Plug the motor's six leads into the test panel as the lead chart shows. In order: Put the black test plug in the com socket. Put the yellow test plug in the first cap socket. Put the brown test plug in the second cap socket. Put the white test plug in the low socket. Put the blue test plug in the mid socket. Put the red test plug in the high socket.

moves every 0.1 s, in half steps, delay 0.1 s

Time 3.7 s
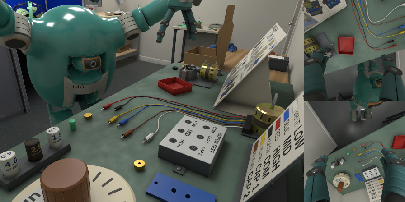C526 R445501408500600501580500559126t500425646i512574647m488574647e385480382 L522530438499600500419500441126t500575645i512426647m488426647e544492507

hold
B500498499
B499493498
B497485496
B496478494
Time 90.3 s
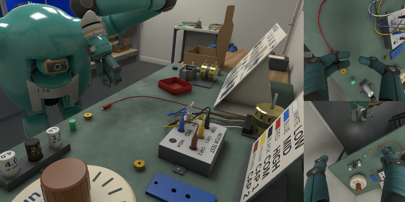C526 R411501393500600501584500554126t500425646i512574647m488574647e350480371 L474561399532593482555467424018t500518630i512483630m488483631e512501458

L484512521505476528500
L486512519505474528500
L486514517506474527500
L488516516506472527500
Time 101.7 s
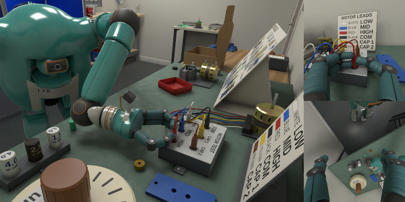C526 R411501393500600501584500554126t500425646i512574647m488574647e350480371 L517570350596505471471510405004t500511629i512491629m488490631e482520421

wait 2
Lt500487491i500510495m500512493
Lt500494496i500503498m500505497
Lt500503499i500495500m500497499
Lt500506500i500492501m500494500
Lt500507501i500492501m500493500
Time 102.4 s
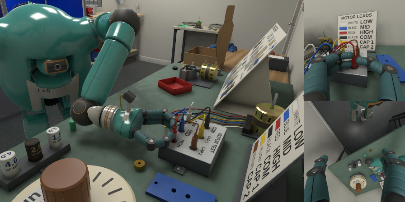C526 R411501393500600501584500554126t500425646i512574647m488574647e350480371 L517570350596505471471510405010t500514629i512487630m488487630e482520421

Li500495501
Lt500502500i500498500m500498500
hold
Li500501500
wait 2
L499502502
L497502503
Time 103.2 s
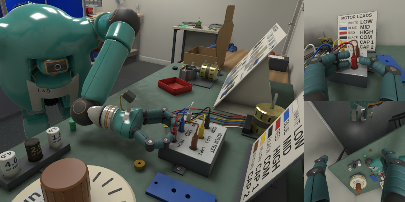C526 R411501393500600501584500554126t500425646i512574647m488574647e350480371 L517570350596505471471510405019t500519629i512483630m488482631e482520421

L493500502
L483498504
L472496508
L458490511502500504500t500508500i500491500m500492500
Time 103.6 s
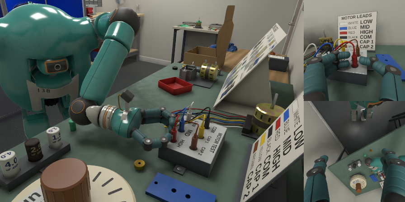C526 R411501393500600501584500554126t500425646i512574647m488574647e350480371 L515570351596505471471511405019t500519629i512483630m488482631e481519421

L443482517503500508500t500516503i500482503m500483503e480468499
L435468520504500517500t500518509i500475514m500476514
L435450520508500528500t500526516i500477515m500477515
L446440516509498532500t500525513i500473511m500473511
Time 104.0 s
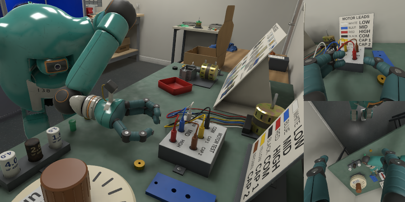C526 R411501393500600501584500554126t500425646i512574647m488574647e350480371 L502565355595515471469510405055t500535635i512463640m488463640e478509423

L461440511509498526500t500528507i500477504m500477504
L475450507507500519500t500524502i500478502m500478502
L486464504504500511500t500519499i500483500m500483500
L493478502500500506500t500510499i500489500
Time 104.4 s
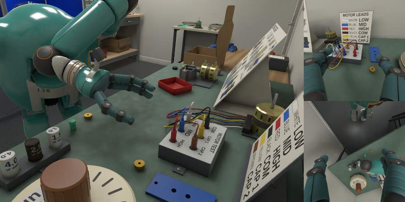C526 R411501393500600501584500554126t500425646i512574647m488574647e350480371 L494553357590533472468510406118t500569646i512433647m488433647e480499428

Lm500495499
hold
hold
hold
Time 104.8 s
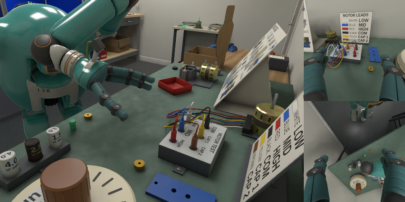C526 R411501393500600501584500554126t500425646i512574647m488574647e350480371 L494551357590534472467510406126t500575646i512426647m488426647e480498428

hold
hold
hold
hold
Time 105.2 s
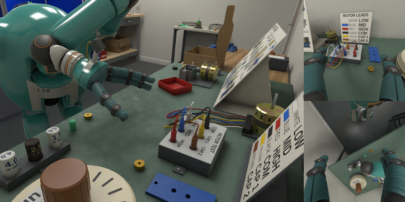C526 R411501393500600501584500554126t500425646i512574647m488574647e350480371 L494552357590534472467510406126t500575646i512426647m488426646e480498428

hold
hold
hold
hold
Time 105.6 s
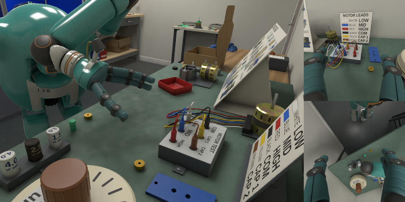C526 R411501393500600501584500554126t500425646i512574647m488574647e350480371 L494552357590534472467510406126t500575646i512426647m488426646e480498428

done
